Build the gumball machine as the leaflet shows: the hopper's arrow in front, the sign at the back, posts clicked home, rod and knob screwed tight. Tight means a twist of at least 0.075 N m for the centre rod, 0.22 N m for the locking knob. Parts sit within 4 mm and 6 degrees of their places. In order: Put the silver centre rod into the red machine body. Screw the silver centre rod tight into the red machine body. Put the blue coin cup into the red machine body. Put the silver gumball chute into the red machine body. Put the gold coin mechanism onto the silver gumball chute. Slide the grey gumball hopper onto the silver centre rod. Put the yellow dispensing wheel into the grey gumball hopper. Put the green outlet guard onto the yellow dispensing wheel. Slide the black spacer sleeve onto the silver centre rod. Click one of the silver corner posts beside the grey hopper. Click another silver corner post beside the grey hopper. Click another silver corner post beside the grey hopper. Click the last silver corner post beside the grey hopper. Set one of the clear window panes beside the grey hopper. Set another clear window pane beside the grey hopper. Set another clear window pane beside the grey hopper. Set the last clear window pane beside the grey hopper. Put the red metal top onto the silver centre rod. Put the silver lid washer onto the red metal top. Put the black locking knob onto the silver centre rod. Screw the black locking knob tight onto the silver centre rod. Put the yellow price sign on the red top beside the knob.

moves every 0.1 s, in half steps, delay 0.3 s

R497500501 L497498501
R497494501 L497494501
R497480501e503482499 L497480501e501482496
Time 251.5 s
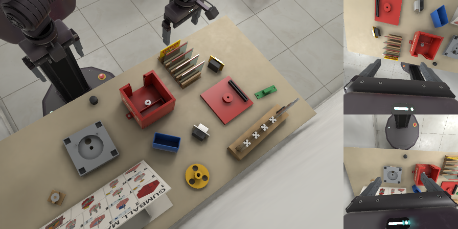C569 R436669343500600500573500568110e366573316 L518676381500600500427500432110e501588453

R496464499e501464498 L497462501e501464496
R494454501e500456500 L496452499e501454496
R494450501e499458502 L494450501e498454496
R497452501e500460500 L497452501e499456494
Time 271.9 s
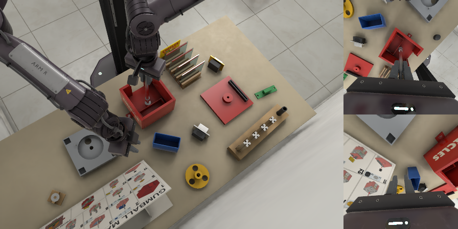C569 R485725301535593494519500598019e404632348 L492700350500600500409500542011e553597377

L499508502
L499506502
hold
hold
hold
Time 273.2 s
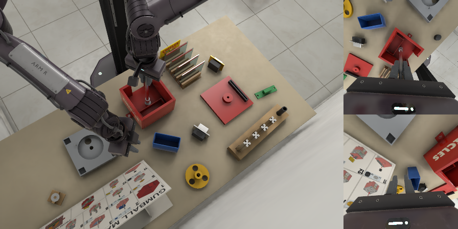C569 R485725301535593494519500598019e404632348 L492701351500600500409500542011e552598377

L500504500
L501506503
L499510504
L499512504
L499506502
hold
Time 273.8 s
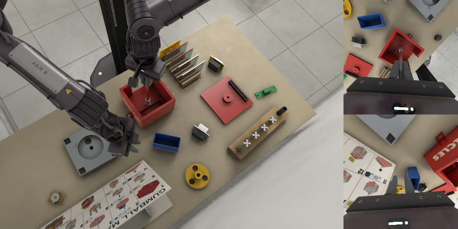C569 R485725301535593494519500598019e404632348 L492703350500600500409500542011e552599376

hold
L499500502500546500500
L501498503500592500500
L501498503500606500500e486476500
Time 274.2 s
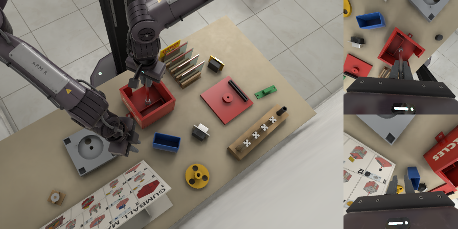C569 R485725301535593493519500598019e404632348 L492704350500600500409500542011e552599376

L501498503498608499500
L501498503498608499500e480472501
L500498500500606500500
L500498500498606499500e478474500
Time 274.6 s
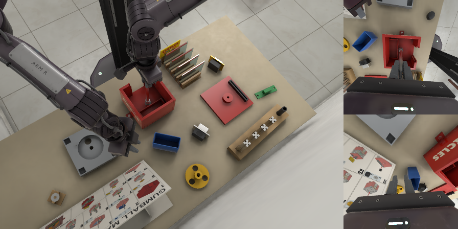C569 R485725301535593494519500598019e405631348 L492704351500600500463500593011e550595376

L500498500500608500500
L500498500500608500500e490490501
L501498498500608500500
L501498498499608502500e503504499
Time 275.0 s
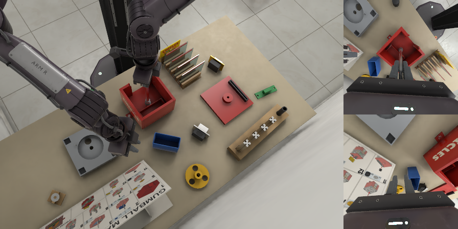C569 R485724301535593493519500598019e405631348 L492704351500600500543500590011e545589377

L501498498499606502500
L499498497500606500500e501504498
L499498497500608500500
L499498497499608502500e498502499
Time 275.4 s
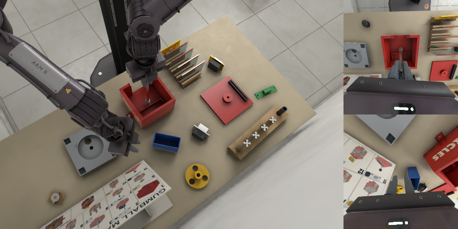C569 R485724301535593493519500598019e405631348 L493704351500600500596500529011e545587377

L498498499500606500500e505512496
L497498498500606500500
L497498498500608500500e497504498
L497498498500608500500
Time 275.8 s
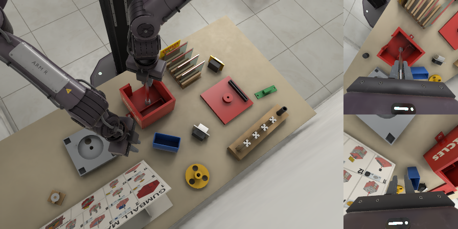C569 R485724301535593493519500598019e405631348 L493704351500600500587500450011e545588377

L497498498500606500500e499504497
L496498499500608500500
L496498499500608500500e502508497
L497498501500608500500
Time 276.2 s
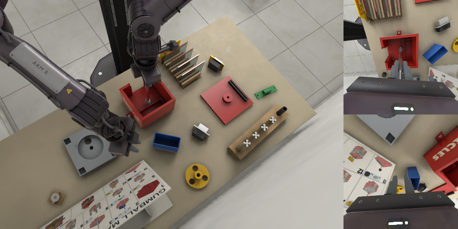C569 R485724301535593493519500598019e405631348 L493704351500600500522500402011e545588377

L497498501500606500500e497504498
L496498502500606500500
L496498502500600500500
L496498502500562500500
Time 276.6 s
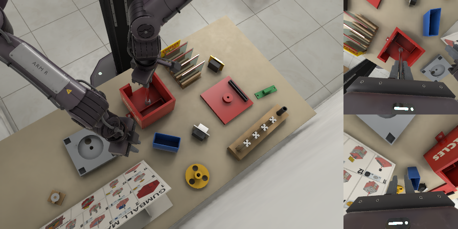C569 R485725301535593494519500598019e405632348 L493704351500600500443500418011e545587377

L498498503500520500500
hold
hold
L498500503500500500510
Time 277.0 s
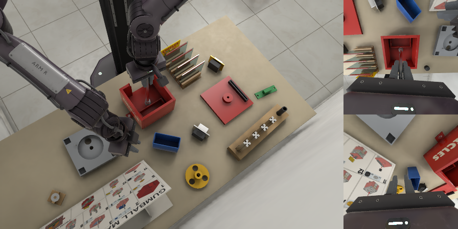C569 R485725301535593494519500598019e404632348 L493704350500600500412500453011e542585377

hold
hold
hold
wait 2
L501498503500474500500
